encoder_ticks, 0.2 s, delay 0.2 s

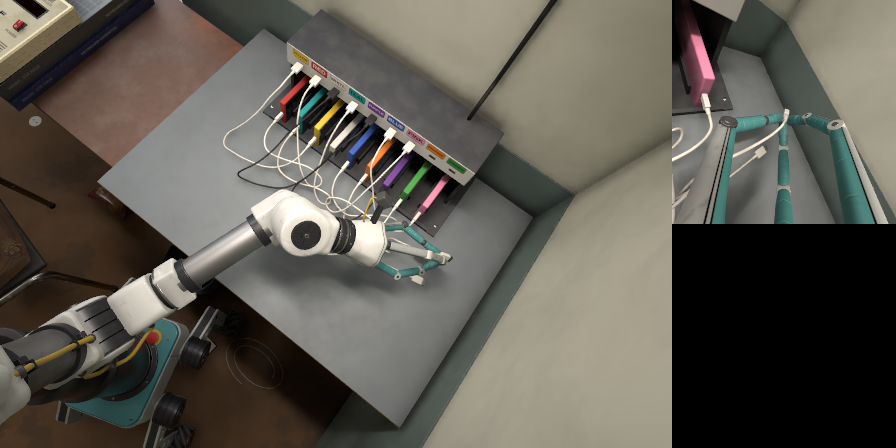R joints 9 -10 36 97 -60 -49 127, 434 -645 96, 25 -87 -43, -89 -38 25, 1, tips 0 -8 199, 3 8 199, -5 2 198. Torso joints 465. Base. Camera 180 -464 841, 32 3 -95, 33 -94 8
2145,1931,2454,3150,1364,1489,3491,1,0,-8,199,3,8,199,-5,2,198,465,0,0,2048

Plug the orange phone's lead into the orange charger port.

2257,1965,2489,3014,1283,1358,3528,0,0,2,196,-4,-2,194,5,-3,194,465,0,0,2048
